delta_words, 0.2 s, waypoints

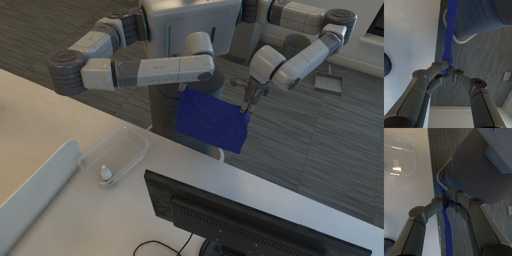R 0 765 780, -18 95 27, 45 -17 88, 0, tips 0 -7 146, 12 4 147, -12 4 148. L 218 763 675, -5 99 13, 32 -11 94, 0, tips 0 6 146, 12 -4 148, -12 0 146. Camera 1080, 3 79 61, 100 -4 0

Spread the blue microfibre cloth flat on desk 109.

R right 0t500519490i500486494m500485493 L right 0t500482491i500517492m500511494
